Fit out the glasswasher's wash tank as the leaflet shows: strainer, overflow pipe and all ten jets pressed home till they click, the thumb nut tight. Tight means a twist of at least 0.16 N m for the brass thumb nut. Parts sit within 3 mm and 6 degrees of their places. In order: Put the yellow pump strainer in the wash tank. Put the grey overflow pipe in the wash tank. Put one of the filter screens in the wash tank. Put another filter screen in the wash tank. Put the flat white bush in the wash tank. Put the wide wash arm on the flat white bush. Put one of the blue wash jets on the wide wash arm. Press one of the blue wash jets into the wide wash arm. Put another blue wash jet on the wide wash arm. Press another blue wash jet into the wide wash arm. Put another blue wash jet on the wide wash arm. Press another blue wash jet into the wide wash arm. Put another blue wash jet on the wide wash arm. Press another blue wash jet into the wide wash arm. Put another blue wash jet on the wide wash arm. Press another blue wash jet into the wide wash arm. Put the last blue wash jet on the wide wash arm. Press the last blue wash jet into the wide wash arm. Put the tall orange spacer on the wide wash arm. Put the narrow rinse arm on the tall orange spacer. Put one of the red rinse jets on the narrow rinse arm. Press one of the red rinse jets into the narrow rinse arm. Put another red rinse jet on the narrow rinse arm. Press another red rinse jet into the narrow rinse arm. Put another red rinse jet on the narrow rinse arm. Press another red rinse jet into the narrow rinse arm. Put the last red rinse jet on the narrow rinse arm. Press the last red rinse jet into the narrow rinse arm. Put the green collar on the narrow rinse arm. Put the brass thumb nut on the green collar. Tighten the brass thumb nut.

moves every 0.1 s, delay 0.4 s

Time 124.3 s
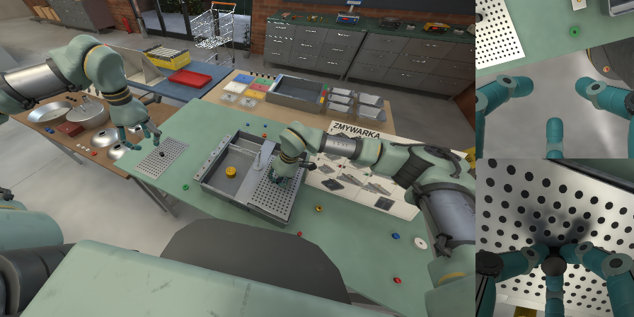C551 R543639335499600500438500422013t500485646i512507646m487507646e605573301 L427594345500600500598500481046t500531647i527484647m473485647e375543298

R501511499
R502507495
R503504493
R503502492
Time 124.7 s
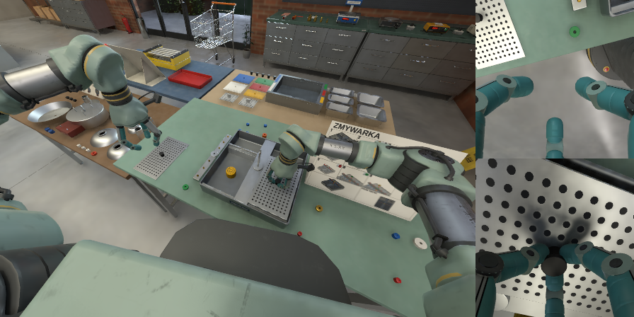C551 R543645337498600501440500420013t500485646i512507646m487507646e604576300 L427594345500600500598500481046t500531647i527484647m473485647e375543298

R503503492
R503504494
R501503498
R500503500
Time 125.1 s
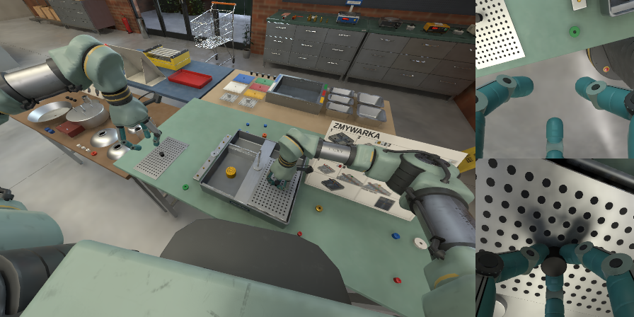C551 R544646336498600501440500420013t500485646i511507646m487507646e605577300 L427594345500600500598500481046t500531647i527484647m473485647e375543298

R500504501
R500502501
hold
R500499500
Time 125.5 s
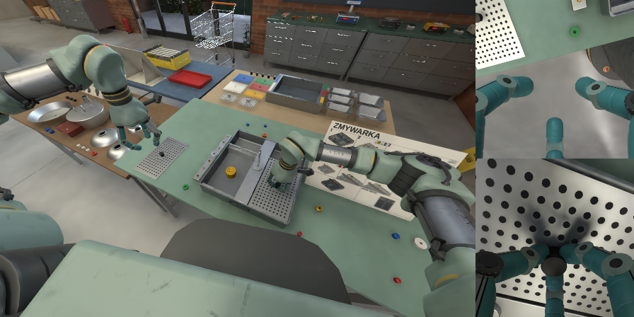C551 R544648335498600501440500420013t500485646i511507646m487507646e605579299 L427594345500600500598500481046t500531647i527484647m473485647e375543298

hold
hold
R501500499t499521488i475484481m526483481
Rt500508497i491494495m510494495
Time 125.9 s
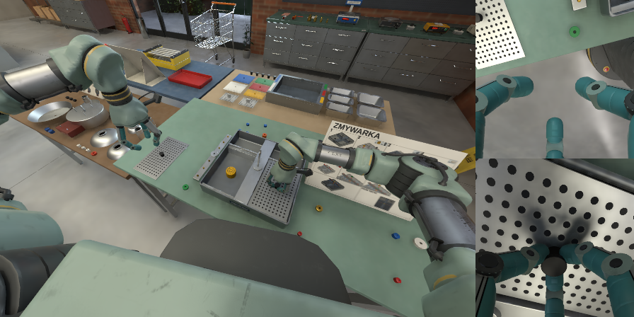C551 R544649336498600501440500420014t500485646i512507646m487508647e605579299 L427594345500600500598500481046t500531647i527484647m473485647e375543298

R501499499t500499500i501500500m499500500
Rt500498500i502501500m498501500
Rt500497500i502501500m498501500
Rt500496500i503502500m497502500
Rt500492500i507504500m493504500
Rt500495500i508504500m494503500
Ri508504500m496502500
Rt500499500i506503500
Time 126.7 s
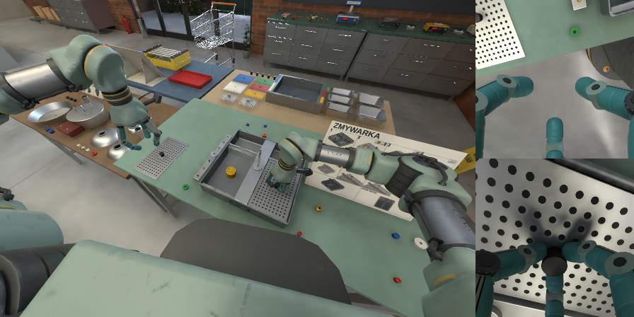C551 R544649336498600501440500420020t500481646i515509646m484509647e605579299 L427594345500600500598500481046t500531647i527484647m473485647e375543298

hold
Ri499499500
hold
hold
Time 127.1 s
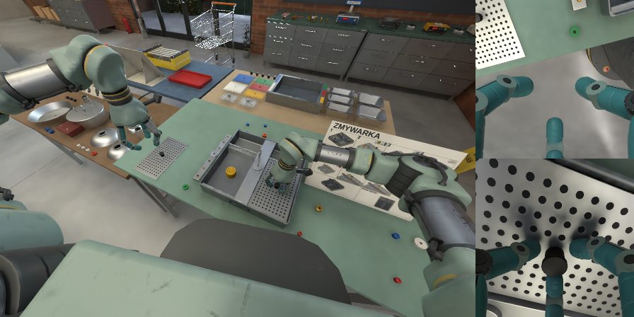C551 R544649336498600501440500420034t500476646i523513646m479512647e605579299 L427594345500600500598500481046t500531647i527484647m473485647e375543298

Ri498499501
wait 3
R501490498 L498505504
R503479498 L494512510
R512464494 L489524518
R524455490 L484533525t500496500i496502500m504502500
R540452484 L480541532t500496499i495503498m505503498
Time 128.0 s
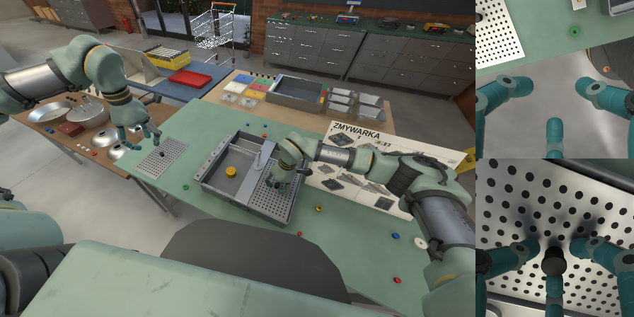C551 R544649336498600501440500420033t500476646i521512647m479512647e605579299 L427594345500600500598500481046t500531647i527484647m473485647e375543298

R553454479499499500500 L478546537t500488496i484509494m516509494
R561456476 L476550540t500497499i496503499m504502499
R564458474 L475552541t500491497i490506496m510506496
R565458474499500499500 L474553541t500505502i506496503m493496503
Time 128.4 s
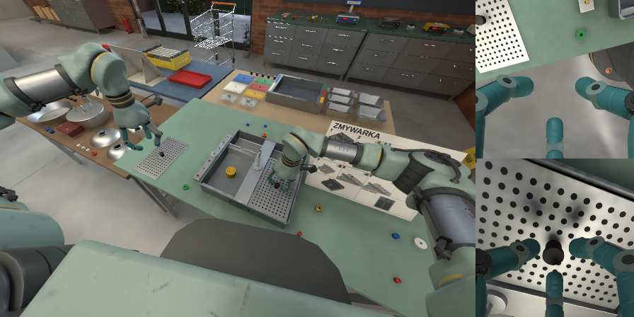C551 R548640334498600501440500420033t500476646i521512647m479512647e611572297 L423602351500600499598500481043t500529647i526485647m475485647e376546299

R565458474 L474553541
R565457474 L474553541
R565458474 L475552541t500502501
R565458473 L476550540
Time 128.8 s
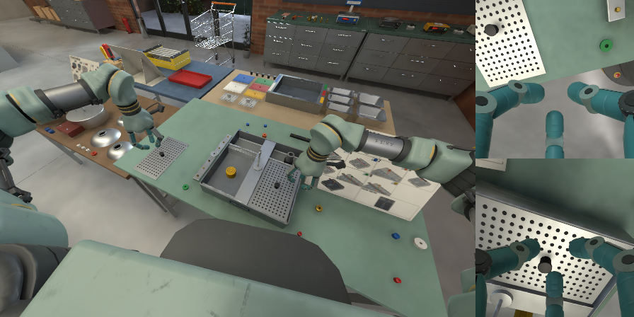C551 R567625327498600501440499420033t500476646i521512647m479512647e626562285 L415619365500600499598500481022t500520644i516491643m485491643e379551304

R565458474 L478546537
R563459474 L480540533
R561461475 L484533527
R554465478 L488525520
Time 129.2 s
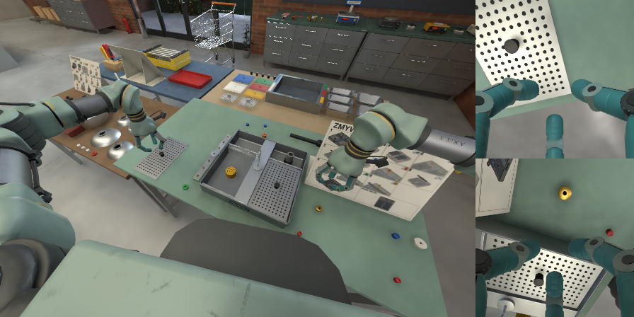C551 R585614320499600500440500420033t500476646i521512647m479512647e638553269 L408633376500600499598499481037t500527646i522487646m477487646e387559312

R546470481 L491518514
R534477485499500499500
R524484489
R514490493
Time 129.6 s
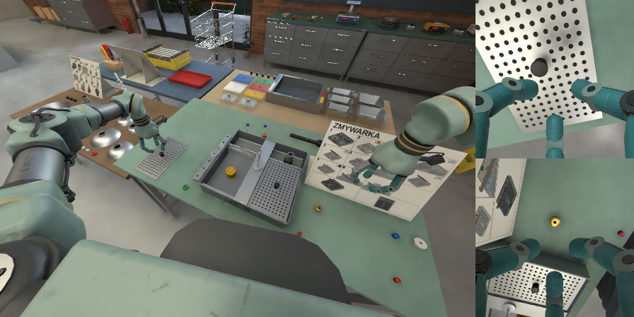C551 R604602313499600500440500420033t500476646i521512647m479512647e644547252 L402646386500600499598499481037t500526646i522487646m477487646e397567320

L500500499
hold
hold
hold
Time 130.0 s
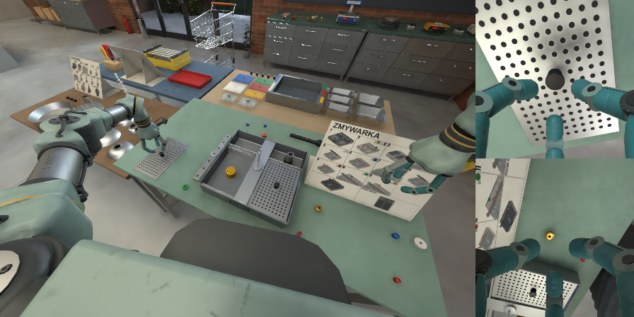C551 R614595309499600500440499420033t500476646i521512647m479512647e645545246 L400650390500600500598500481037t500526646i522487646m477487646e400569322

hold
hold
hold
hold
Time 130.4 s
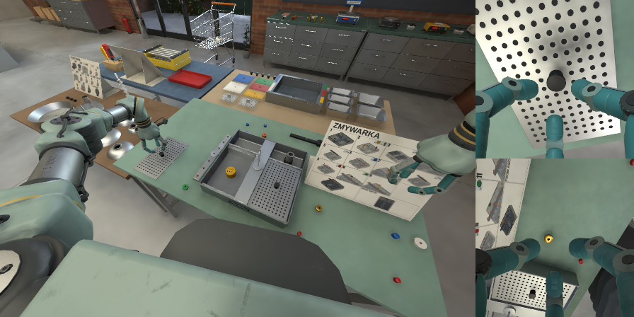C551 R616595309500600499440499420033t500476646i521512647m479512647e646545245 L400650390500600500598500481037t500526646i522487646m477487646e401569322

R499499499 L499498498
hold
hold
L500498498
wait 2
L501503497
L502508497
L502517496
L502522497
L501523497
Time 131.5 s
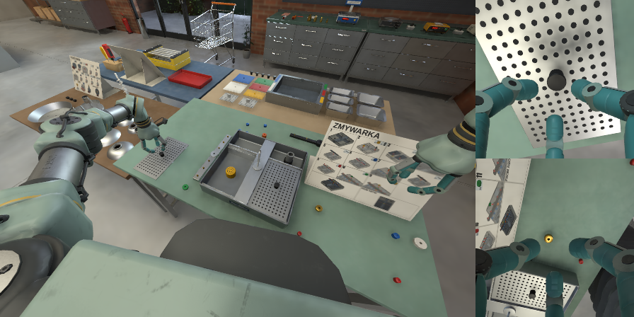C551 R615595309500600499440499420033t500476646i521512647m479512647e646545245 L399650390500600500598500481037t500526646i522487646m477487646e400569322

L501520498
L501515498
L500511498t500496500i497502500m503502500
L501507498m504502500
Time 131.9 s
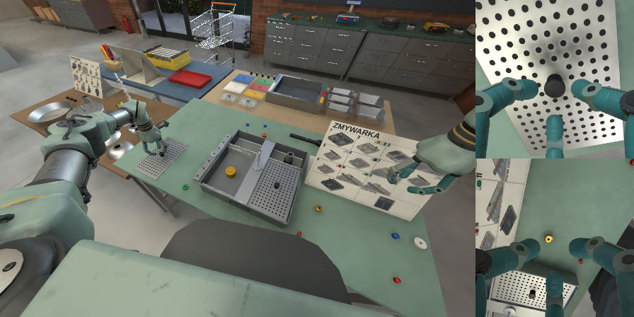C551 R615595309500600499440499420033t500476646i521512647m479512647e646545245 L400656389500600500598500481037t500526646i522487646m477487646e403573322

L501504498t500495500i497503500
Lt500496500i496503500m504502500
L500500498t500496500m504502500
Lt500496500i496502500m504502500
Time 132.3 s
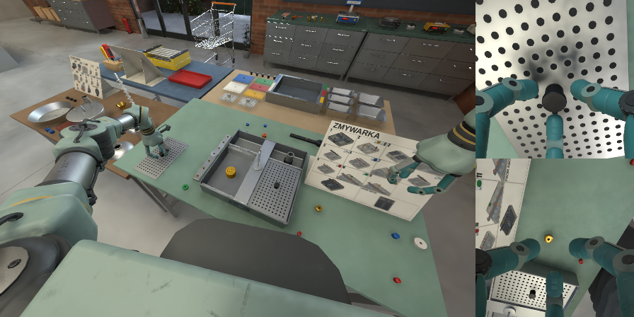C551 R615595309500600499440499420033t500476646i521512647m479512647e646545245 L400661389500600500598500481032t500524646i521488646m479488646e405576323

Lt500496500i496502500m504502500
Lt500496500i496502500m504502500
Lt500496500i496502500m504503500
Lt500499500i499501500m501501500
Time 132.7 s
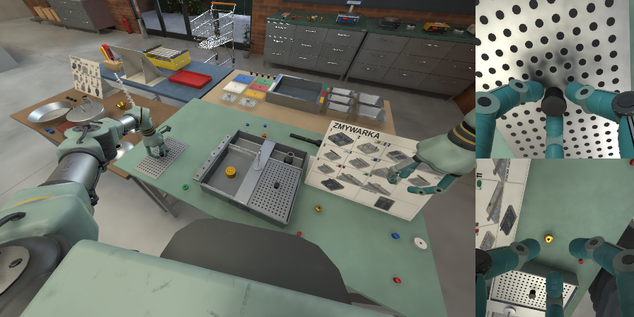C551 R615595309500600499440499420033t500476646i521512647m479512647e646545245 L400661389500600500598500481023t500519646i517490646m483490646e406577323

Lt500489495i486508492m514508492
Lt500479487i474515480m526515480
Lt500472481i466519471m533519471
L501496498t500474483i468519473m532519473
L502488497
R500498498 L507479495m531518474
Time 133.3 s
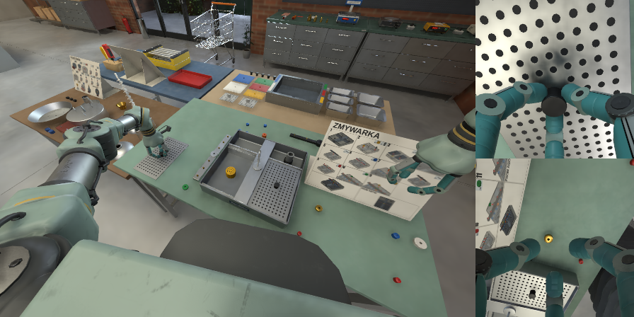C551 R615595309500600499440499420033t500476646i521512647m479512647e646545245 L400662389500600500598500481015t500515646i514492646m486492646e406577323

L520472491
L536469486
L552469481
L562471478
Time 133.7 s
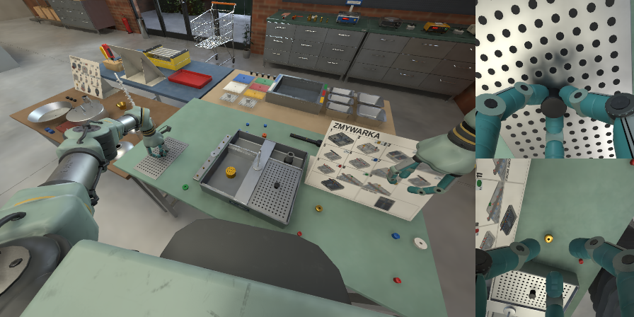C551 R615595309500600499440499420033t500476646i521512647m479512647e646545245 L400661389500600500598500481013t500514645i513492645m487492645e404575322

L568472476
L570474475
L571474476
L571475475
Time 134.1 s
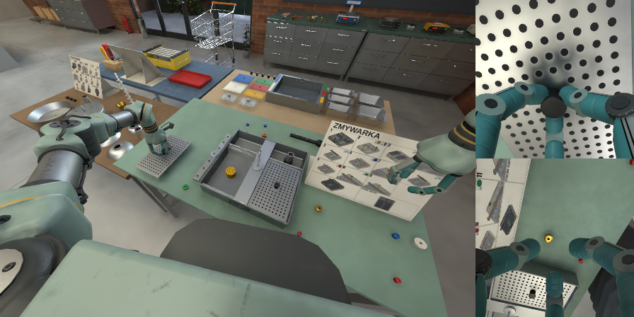C551 R615594308500600499440499420033t500476646i521512647m479512647e646545245 L411653386500600500598500481013t500513645i513492645m487492645e397568320

L571476475
L572478475
L572483475
L573488475
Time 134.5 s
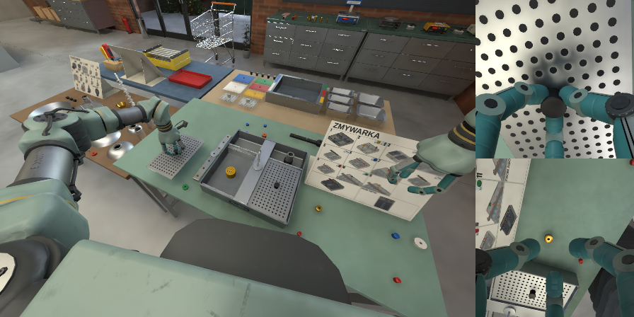C551 R615595309500600499440499420033t500476646i521512647m479512647e646545245 L434644378500600500598500481013t500513645i513492645m487492645e398564321

L573493475
L573495475
L571497476
L568497476
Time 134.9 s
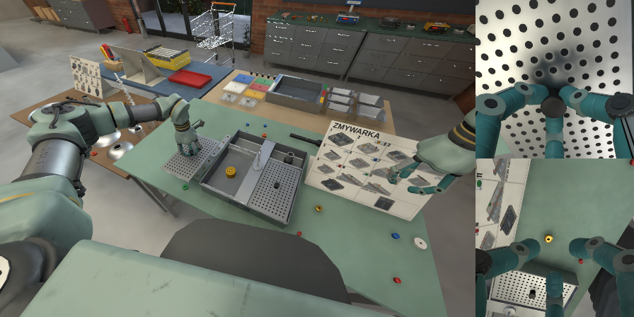C551 R615595309500600499440499420033t500476646i521512647m479512647e645545245 L453640372500600500598500481013t500513645i513492645m487492645e405562326

L560497479
L550497482
L537497486
L526498490
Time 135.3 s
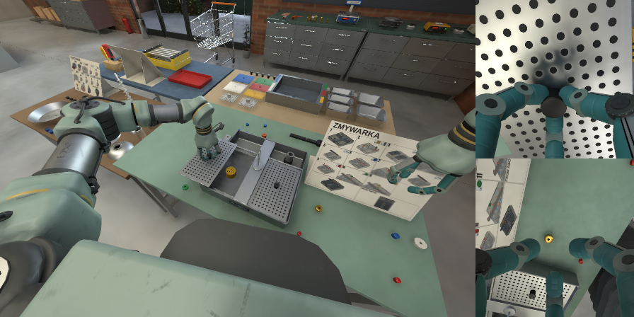C551 R615595309500600499440499420033t500476646i521512647m479512647e645545245 L475639365500600500598500481013t500513645i513492645m487492645e417564332

L515498493
hold
hold
hold
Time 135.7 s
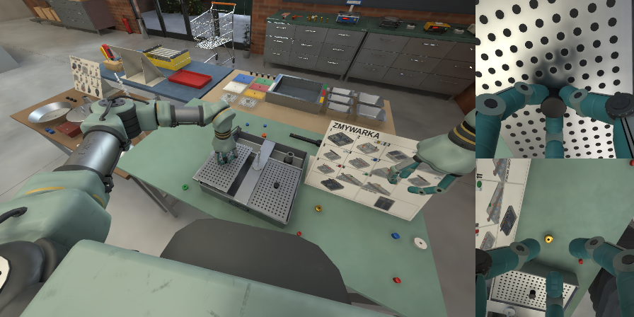C551 R615595309500600499440499420033t500476646i521512647m479512647e645545245 L491639360500600500598500481013t500513645i513492645m487492645e427565335

hold
hold
hold
L498498500
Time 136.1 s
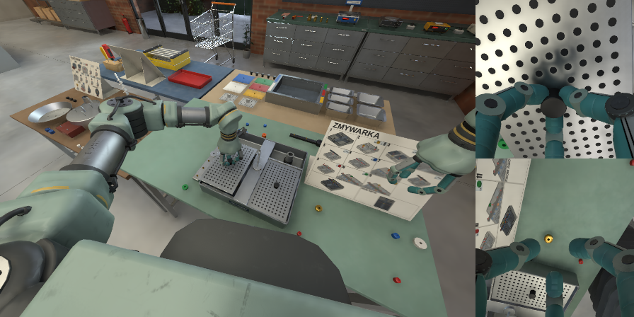C551 R615595309500600499440499420033t500476646i521512647m479512647e645545245 L494639359500600500598500481013t500513645i513492645m487492645e429565335

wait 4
L500506500501499500500i468518473m532517475
L502514500501499501500
L502519500
L502518500
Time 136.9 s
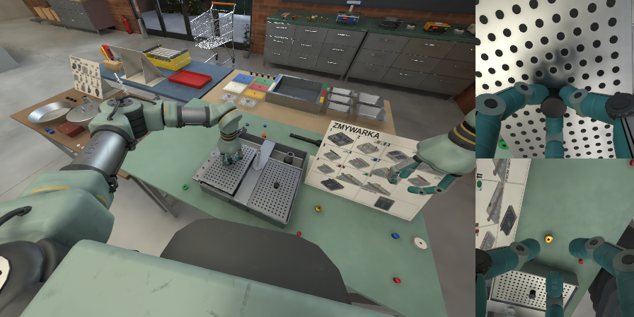C551 R615595309500600499440499420033t500476646i521512647m479512647e645545245 L493639359500600500598500481013t500513645i513492645m487492645e429565335

L500514499
L499511499
L496507497
L493504497
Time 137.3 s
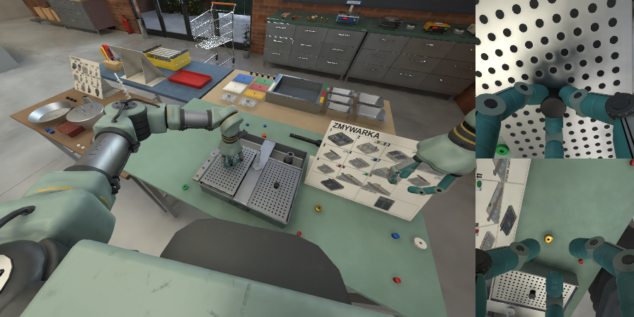C551 R615595309500600499440499420033t500476646i521512647m479512647e645545245 L494644360499600500598501482013t500513645i513492645m487492645e430568335

L492501497
L492501497
L495502498
L497503499
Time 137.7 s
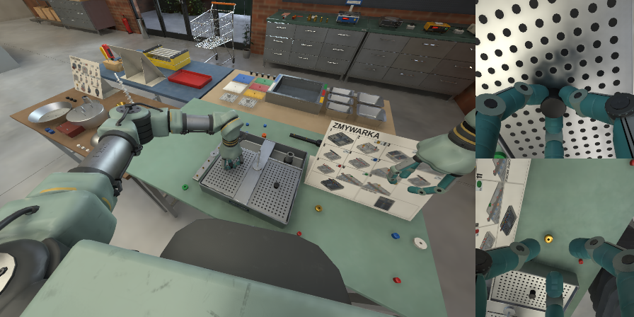C551 R615595308500600499440499420033t500476646i521512647m479512647e645545245 L494647360499600501598501482013t500513645i513492645m487492645e430570335

L498504500
L500505500
hold
hold
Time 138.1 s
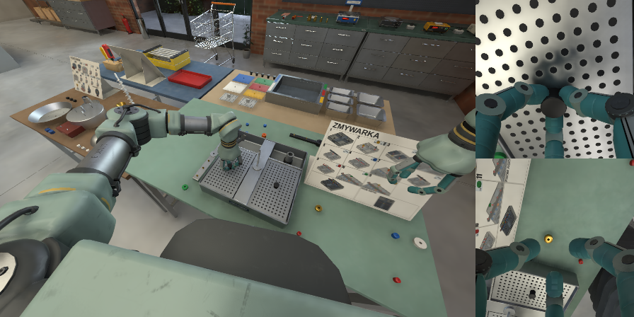C551 R615595309500600499440499420033t500476646i521512647m479512647e645545245 L493648359499600501598501482013t500513645i513493645m487492645e429570334

hold
hold
L499500500t500487493i482510489m518510489
Lt500501500i499500500m501500500
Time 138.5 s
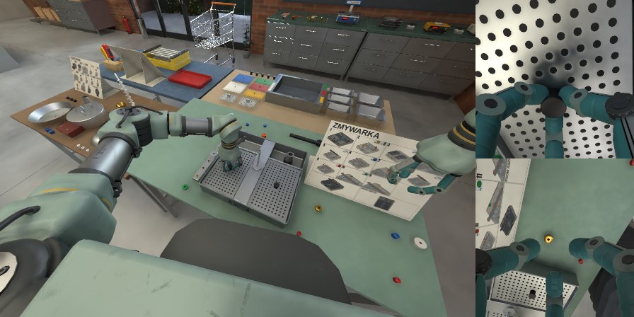C551 R615595309500600499440499420033t500476646i521512647m479512647e645545246 L493649359499600501598501482013t500513645i513492645m487492645e430571334

Lt500502500i501499500m499499500
Lt500502500i502499500m498499500
L499500499t500503500i503499500m498499500
Lt500506500i506497500m495497500
Lt500508500m494497500
Lt500507501m493496501
Lt500506501i502499501m494497501
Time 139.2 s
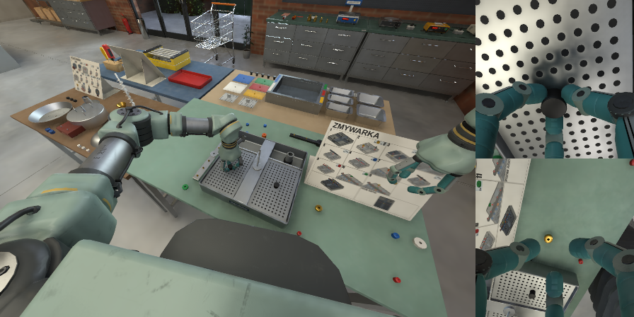C551 R615595309500600499440499420033t500476646i521512647m479512647e645545246 L493650360499600501598501482019t500516646i515491646m485491646e430571335

hold
Lt500503501
Lt500499500i497501499m502502499
Lt500494498i493504497m508505497
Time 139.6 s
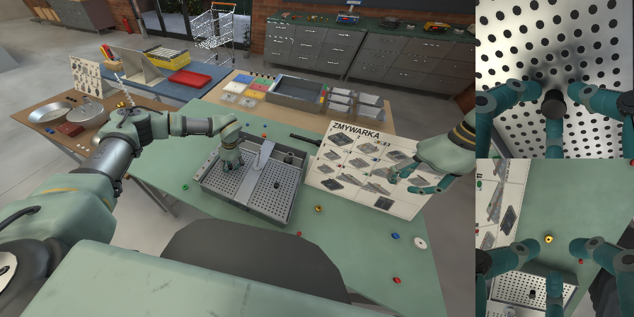C551 R615595309500600499440499420033t500476646i521512647m479512647e645545245 L493650359499600501598501482032t500524646i520488646m479488646e430571334

Lt500490497i488507495m513508495
Lt500491497i490506495
Lt500504502i506496503m496497503
Li509494503m493495504
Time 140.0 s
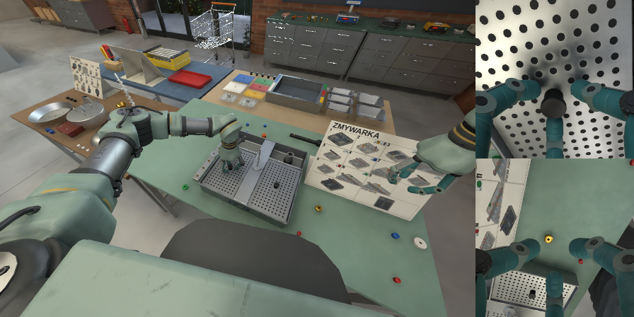C551 R615595309500600499440499420033t500476646i521512647m479512647e645545246 L493649359499600501598501482031t500524646i518489646m479488646e430571334

R502502497t500492501i507504500m493504500 L499493499t500508503i510493504m492494504
R509509495t500490501i509505500m492505500 L499485499i504497501m496497501
R519519491501501500500t500492500 L494473498i501500500
R530529486 L486461497t500499500i499501500m500500499
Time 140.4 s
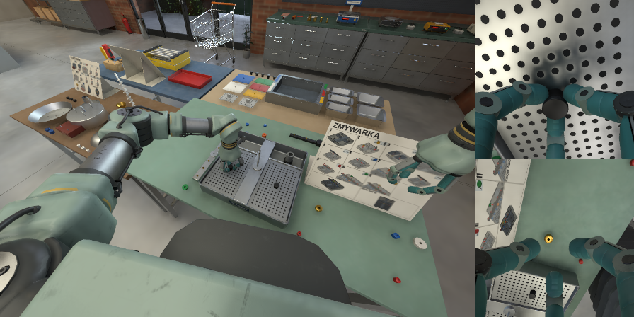C551 R615595309500600499440499420033t500476646i521512647m479512647e645545245 L493650359499600501598501482026t500521646i518490646m482490646e430571334

R539538482501502500500 L473453494i499501500m501501500
R546545478 L459452491
R549549477500502499500 L447453488
R551551476500502499500 L440456487
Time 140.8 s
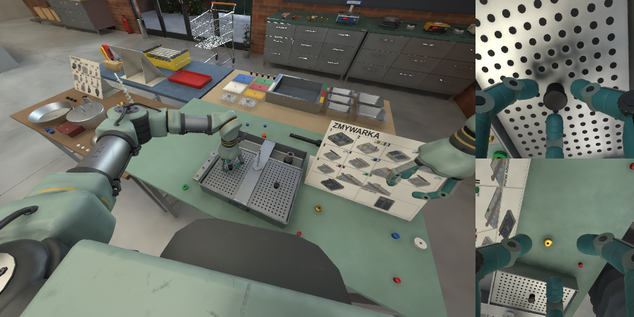C551 R621601306499600500440500420051t500466647i529517647m471517647e646547241 L491642359499600501598501482035t500525647i522487647m478487647e428568334

R552552476 L437457487
R553552476500502500500 L436457487
R553552476501502500500 L436457487
R553552475 L437457486
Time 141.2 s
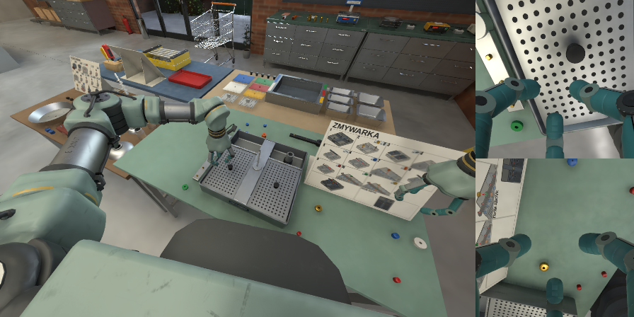C551 R634614301499600500438500421052t500466647i530517647m471517647e647552232 L479630357499600501598501482033t500524647i521488647m479488647e414558331

R552551476501502499500 L437457486
R551549476 L437457486
R547545479501502499500 L438458487499500499500
R541539481 L440460487
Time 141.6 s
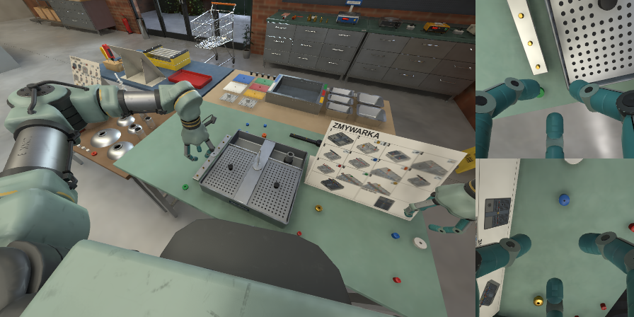C551 R651630294499600500437499422052t500466647i530517647m471517647e648555225 L460617353499600501598501482033t500524647i521488647m479488647e397550322

R532531485500502499500 L446464488
R524522489 L453468489
R515514492500501499500 L463475491
L472481493
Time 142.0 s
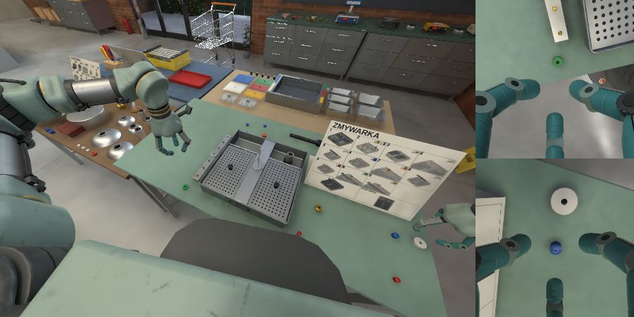C551 R665645288499600500436500424052t500466647i530517647m471517647e647558225 L442604349500600501598500482033t500524647i521488647m479488647e383544309

L481488495
L489493497
hold
hold
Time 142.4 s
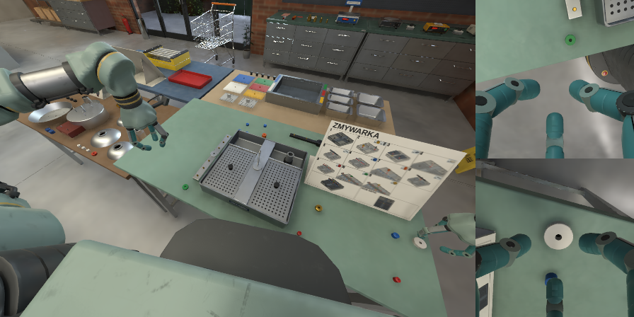C551 R672651285500600500435500424052t500466647i530517647m471517647e648560227 L429596347501600500598500482033t500524647i521488647m479488647e376541300

hold
hold
hold
hold
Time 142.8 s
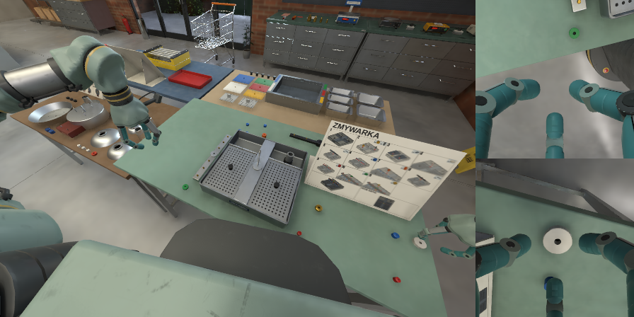C551 R672651285500600500435500424052t500466647i530517647m471517647e647560227 L427595346500600500598500482033t500524647i521488647m479488647e375541298

hold
R498498500
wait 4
R498503498
R497509498
R496518497e500504510
R495524497
R496524497
